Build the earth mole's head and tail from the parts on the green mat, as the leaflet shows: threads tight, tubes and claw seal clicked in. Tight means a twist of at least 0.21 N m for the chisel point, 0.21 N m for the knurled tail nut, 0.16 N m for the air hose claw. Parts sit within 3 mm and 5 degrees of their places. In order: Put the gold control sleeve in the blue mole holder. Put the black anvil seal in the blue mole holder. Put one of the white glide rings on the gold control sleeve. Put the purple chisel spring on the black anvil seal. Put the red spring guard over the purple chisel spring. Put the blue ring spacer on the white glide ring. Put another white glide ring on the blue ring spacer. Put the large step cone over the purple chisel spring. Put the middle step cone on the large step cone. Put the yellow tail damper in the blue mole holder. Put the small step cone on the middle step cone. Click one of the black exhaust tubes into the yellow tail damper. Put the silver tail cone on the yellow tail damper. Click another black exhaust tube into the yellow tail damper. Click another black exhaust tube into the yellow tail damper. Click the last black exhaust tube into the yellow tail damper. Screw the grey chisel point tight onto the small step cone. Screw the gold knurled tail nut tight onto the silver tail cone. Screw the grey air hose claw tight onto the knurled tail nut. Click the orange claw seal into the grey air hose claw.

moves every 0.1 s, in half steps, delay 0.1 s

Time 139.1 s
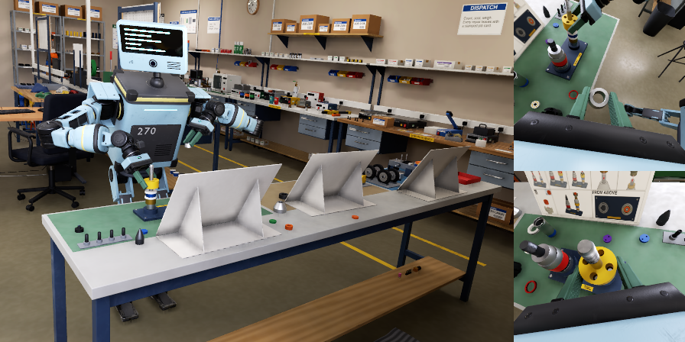C515 R408627639562573469456500410057e299590669 L429598715454573450427500568034e501584798

hold
hold
R498500501500500500515
hold
hold
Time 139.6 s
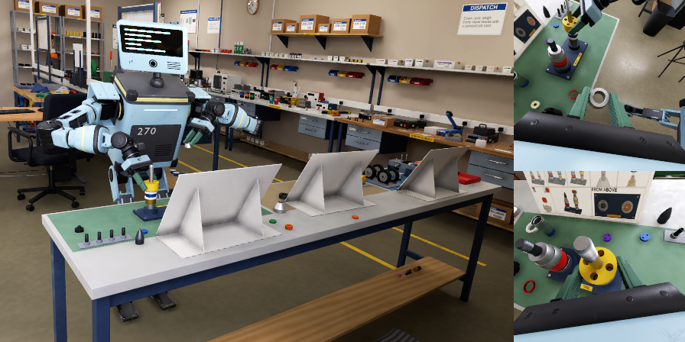C515 R408628638561573470456500410067e299590669 L429598715454573450427500568034e501584798

hold
R497498502
R484484509
R471468514501502502500
R453460515503514505500
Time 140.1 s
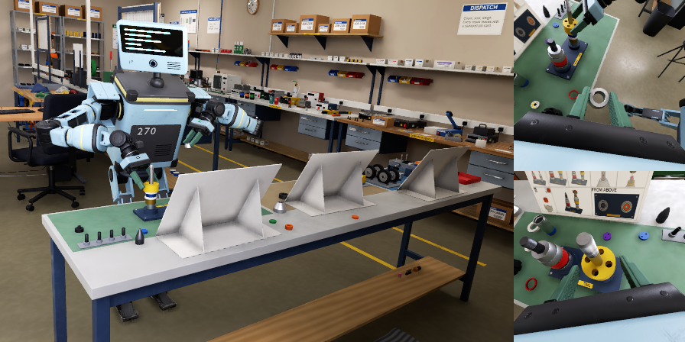C515 R405625640561573470455500411072e296588670 L429599715454573450427500568034e501584798

R443466516506526510460
R443484513511538515460
R451504507514546517460
R454512503517552518474
R453512501521554518500
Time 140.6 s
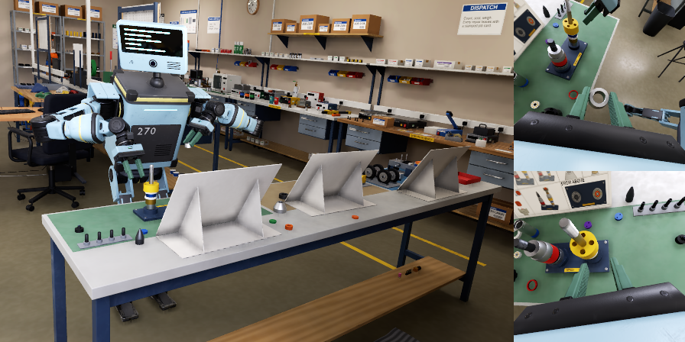C515 R392621643541582460430500429032e293585670 L429599715454573450427500568034e501584798

R455512498522556515500e526494490
R461514492524556514500
R469514481527558512500
R477512472528560509500
R486512462529562507500
